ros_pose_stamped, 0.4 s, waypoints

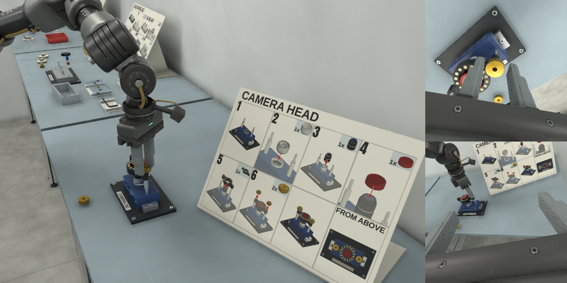R 513 -341 1172, 59 75 -30, 77 -64 -6, 110. L 617 67 939, 0 0 -100, -27 -96 0, 32. Camera 889 -715 1414, -13 88 -45, 99 15 0
right_pose: {position: {x: 0.5129, y: -0.3414, z: 1.1722}, orientation: {x: -0.738, y: -0.326, z: -0.523, w: 0.275}}
right_gripper: {position: 0.1100}
left_pose: {position: {x: 0.6172, y: 0.0669, z: 0.9392}, orientation: {x: 0.991, y: -0.134, z: 0.000, w: 0.001}}
left_gripper: {position: 0.0319}

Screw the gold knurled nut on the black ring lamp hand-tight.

right_pose: {position: {x: 0.5127, y: -0.3384, z: 1.1731}, orientation: {x: -0.739, y: -0.325, z: -0.524, w: 0.273}}
left_pose: {position: {x: 0.6168, y: 0.0693, z: 0.9383}, orientation: {x: 0.953, y: 0.302, z: 0.001, w: 0.002}}
